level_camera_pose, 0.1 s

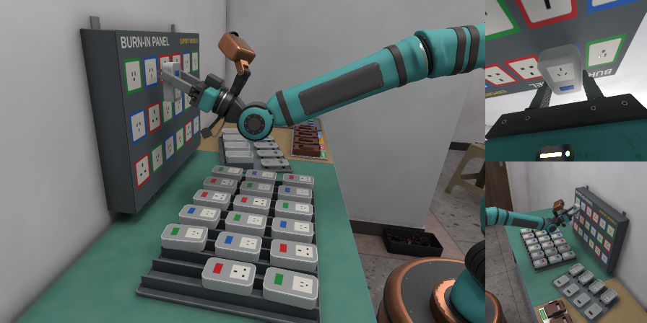R -160 92 724, -90 -42 14, -17 2 -99, 54. Camera 437, 2 39 92, 100 -4 0
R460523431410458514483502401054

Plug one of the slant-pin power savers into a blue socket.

R459523431410458513483504401047
